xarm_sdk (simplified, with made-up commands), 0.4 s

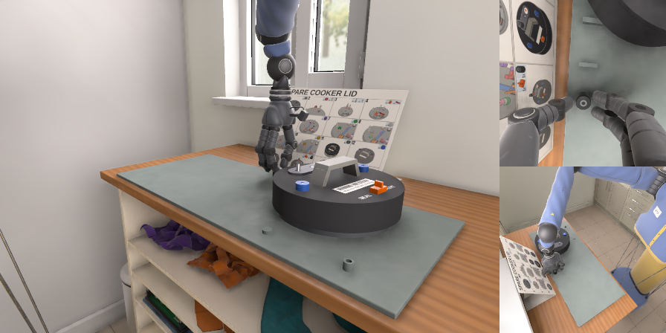R 813 18 45, -2 -1 -100, -94 -34 3, 31, tips 0 -27 176, 15 26 178, -15 26 178. Base. Camera 362 -701 278, 43 86 -27, 89 -45 -1
arm.set_servo_cartesian([813.3, 18.4, 45.4, 178.5, -0.1, -70.0])
arm.set_gripper_position(174)
arm.move_thumb(0.0, -27.5, 176.1)
arm.move_index(15.2, 26.3, 177.8)
arm.move_middle(-15.2, 26.2, 178.2)
base.move(0.0, 0.0, 0.0)

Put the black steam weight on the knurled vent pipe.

arm.set_servo_cartesian([813.0, 18.0, 38.1, 178.6, -0.2, -70.0])
arm.set_gripper_position(175)
arm.move_thumb(0.0, -27.6, 176.1)
arm.move_index(15.2, 25.7, 177.8)
arm.move_middle(-15.2, 26.9, 178.4)
